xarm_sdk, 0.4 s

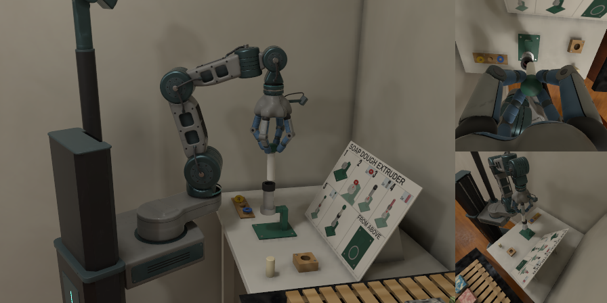R 384 -122 1157, 0 -1 -100, -92 -38 0, 33, tips 0 -25 157, 25 0 157, 0 27 157, -26 0 157. Base. Camera -543 -1118 1585, 58 76 -31, 80 -61 0
arm.set_servo_cartesian([384.0, -121.8, 1156.7, 179.8, -0.4, -67.5])
arm.set_gripper_position(173)
arm.move_thumb(0.0, -24.7, 157.2)
arm.move_index(25.4, 0.0, 157.2)
arm.move_middle(0.0, 26.9, 157.4)
arm.move_ring(-26.4, 0.0, 157.0)
base.move(0.0, 0.0, 0.0)

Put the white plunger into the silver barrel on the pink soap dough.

arm.set_servo_cartesian([386.9, -110.0, 1152.6, 179.9, 0.1, -67.5])
arm.set_gripper_position(96)
arm.move_thumb(0.0, -11.5, 151.9)
arm.move_index(7.0, 0.0, 149.1)
arm.move_middle(0.0, 7.4, 149.1)
arm.move_ring(-9.2, 0.0, 148.8)
